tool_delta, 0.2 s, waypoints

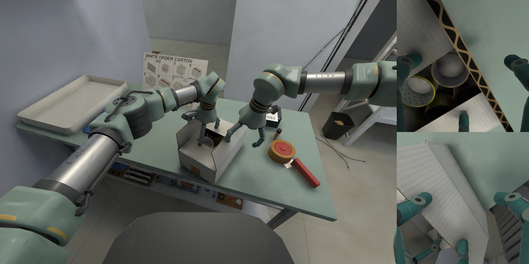R 164 443 406, -14 99 10, -13 9 -99, 98, tips 0 -57 147, 50 29 147, -49 29 147. L 18 510 499, -11 99 8, -80 -14 59, 129, tips 0 72 147, 64 -34 147, -64 -34 147. Base. Head 0 46. Camera 633, 0 72 69, 100 0 0

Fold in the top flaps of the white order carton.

R471484555512479499501t500499500i500500500m499500500 L501491500500500500501t500501500i500496499m500497500 B500500501 E501500
